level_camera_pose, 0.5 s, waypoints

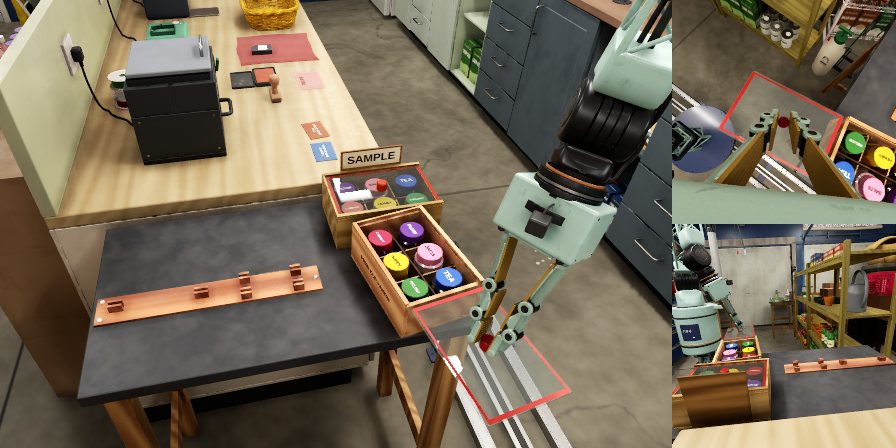R 233 621 482, -30 92 -27, -66 0 75, 21. Base. Camera 740, 0 64 76, 100 0 0
R558655370470592473434500575021 B500500500

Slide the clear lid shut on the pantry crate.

R542656412470592473434500575013
